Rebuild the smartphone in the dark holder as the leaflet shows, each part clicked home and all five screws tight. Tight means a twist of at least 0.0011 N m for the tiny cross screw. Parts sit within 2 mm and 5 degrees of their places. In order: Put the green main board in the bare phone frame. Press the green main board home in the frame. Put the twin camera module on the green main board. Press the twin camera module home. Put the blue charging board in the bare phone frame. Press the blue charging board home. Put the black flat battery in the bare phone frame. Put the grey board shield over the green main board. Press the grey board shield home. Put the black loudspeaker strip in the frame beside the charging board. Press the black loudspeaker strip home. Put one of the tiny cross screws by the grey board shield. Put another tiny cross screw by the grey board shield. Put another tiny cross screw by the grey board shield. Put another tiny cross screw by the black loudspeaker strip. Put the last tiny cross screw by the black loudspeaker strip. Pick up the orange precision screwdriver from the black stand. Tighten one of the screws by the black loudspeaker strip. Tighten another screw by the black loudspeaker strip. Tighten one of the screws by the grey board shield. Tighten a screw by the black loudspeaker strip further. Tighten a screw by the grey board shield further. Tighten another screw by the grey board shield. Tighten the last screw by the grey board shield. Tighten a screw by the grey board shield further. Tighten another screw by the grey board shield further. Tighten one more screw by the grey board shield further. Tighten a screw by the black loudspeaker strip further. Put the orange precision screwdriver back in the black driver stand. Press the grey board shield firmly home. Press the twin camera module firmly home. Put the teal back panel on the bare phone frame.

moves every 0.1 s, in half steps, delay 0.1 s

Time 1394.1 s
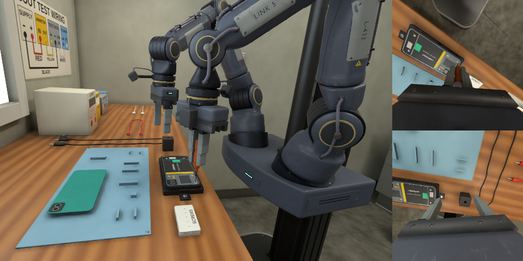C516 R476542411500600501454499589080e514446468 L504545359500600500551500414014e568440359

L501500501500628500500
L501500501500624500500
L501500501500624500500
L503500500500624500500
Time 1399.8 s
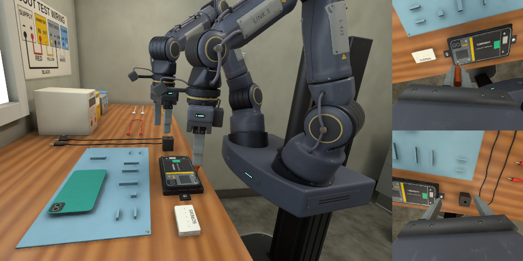C516 R476542411500600501454499589080e514446468 L504545359500600500527500596014e562439382

L501502499500624500500
L501502499500626500500
L500500500500626500500
L501502501501628501500
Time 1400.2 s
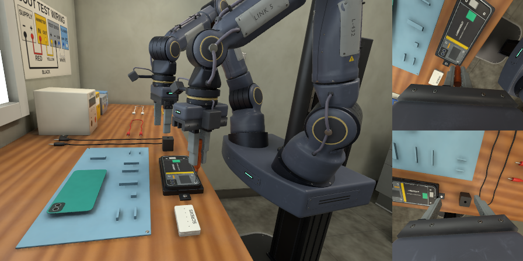C516 R476542411500600501454499589080e514446468 L504545359500600500591500541014e565439371

L501502501501628501500
L503500500500628500500
L501500501500626500500
L501502501500626500500
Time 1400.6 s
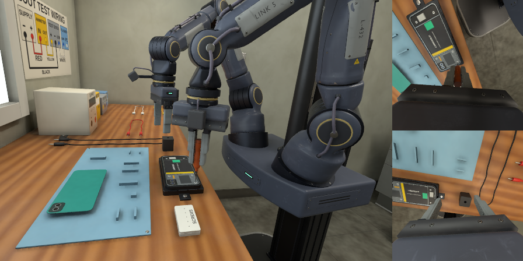C516 R476542411500600501454499589080e514446468 L504545359500600500588500453014e567439363

L501500501500624500500
L501500501500628500500
L501502501500626500500
L501500501500626500500
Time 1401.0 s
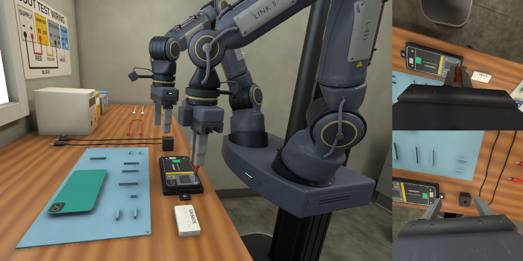C516 R476542411500600501454499589080e514446468 L504545359500600500519500402014e567440358

L503500500500626500500
L501502501500626500500
L501500501499626501500
L503500503499626501500
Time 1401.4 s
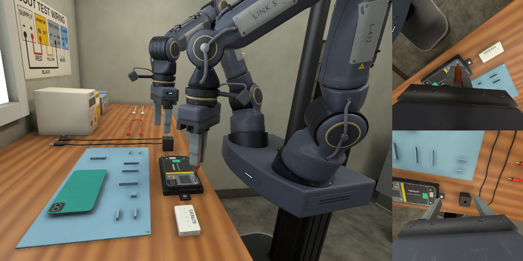C516 R476542411500600501454499589080e514446468 L504545359500600500436500423014e568441354

L504502501500628500500
L503500500500628500500
L501500501500626500500
L501502501500626500500e498504490
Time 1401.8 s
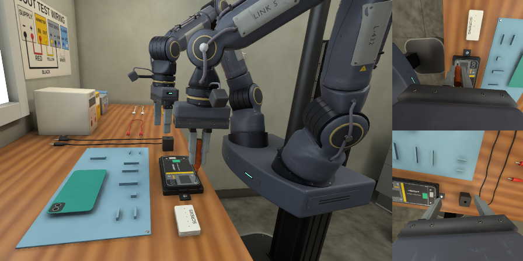C516 R476542411500600501454499589080e514446468 L504545359500600500400500502014e569443350

L501502501500628500500
L503500500500626500500
L503500500500626500500
L503502500500626500500
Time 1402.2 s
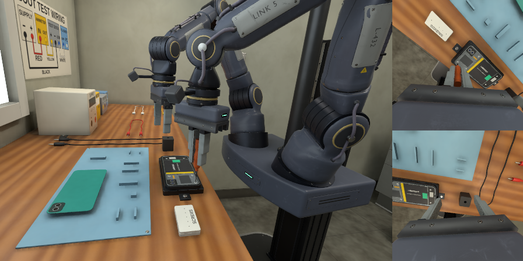C516 R476542411500600501454499589080e514446468 L504545359500600500439500579014e569444348

L501500501500620500500
L501500501500578500500
L501500501500530500500
hold
